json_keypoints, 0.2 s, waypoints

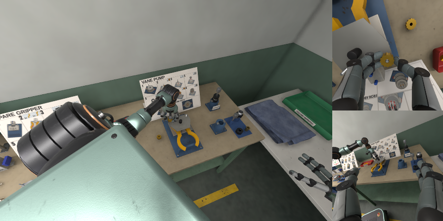R 600 -176 1147, 16 97 -16, 92 -21 -33, 126, tips 0 -75 146, 12 74 147, -12 74 147. L 492 418 968, 1 0 -100, -69 73 0, 20, tips 0 20 145, 12 -18 146, -12 -17 146. Base. Head 46 51. Camera 108 56 1701, 44 45 -77, 72 -70 0
{"right": {"points": [580.9, -292.6, 1166.1, 532.8, -160.7, 1171.0, 667.7, -190.7, 1123.4], "thumb": [0.0, -74.9, 145.6], "index": [11.5, 73.6, 146.7], "middle": [-11.5, 73.6, 146.7]}, "left": {"points": [491.3, 417.7, 1087.7, 478.2, 432.2, 967.7, 505.7, 403.0, 967.8], "thumb": [0.0, 19.6, 144.8], "index": [11.5, -17.9, 146.3], "middle": [-11.5, -17.2, 146.1]}, "base": [0.0, 0.0, 0.000], "head": [0.799, 0.883]}

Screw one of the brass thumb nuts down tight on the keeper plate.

{"right": {"points": [580.2, -293.9, 1166.0, 532.2, -161.9, 1170.9, 667.1, -192.0, 1123.5]}, "left": {"points": [492.1, 417.2, 1087.7, 489.0, 429.8, 967.8, 494.9, 405.5, 967.7], "thumb": [0.0, -3.8, 134.0], "index": [11.5, 1.9, 138.8], "middle": [-11.5, 0.3, 138.8]}, "base": [0.1, 0.3, -0.001], "head": [0.795, 0.884]}
